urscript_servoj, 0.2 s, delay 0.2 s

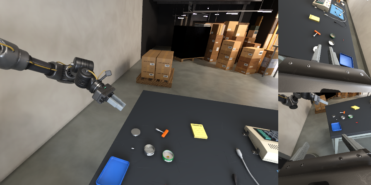R joints 32 43 -23 122 -67 8 -121, 444 -126 170, 11 91 -40, 99 -10 3, 110. L joints 17 54 -10 128 -54 -45 -78, 554 351 149, 84 -16 -52, -9 -98 15, 24. Torso joints 715. Camera 693 -152 492, -11 88 -46, 99 14 3
servoj([0.5588, 0.7444, -0.3966, 2.1300, -1.1742, 0.1439, -2.1201]) # right
rq_move(0) # right
servoj([0.2946, 0.9383, -0.1767, 2.2285, -0.9413, -0.7918, -1.3664]) # left
rq_move(200) # left
set_torso([0.715])

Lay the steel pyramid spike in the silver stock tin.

servoj([0.5588, 0.7447, -0.3959, 2.1304, -1.1739, 0.1453, -2.1197]) # right
servoj([0.4808, 0.7020, -0.4043, 2.0392, -1.0391, -0.9458, -1.5319]) # left
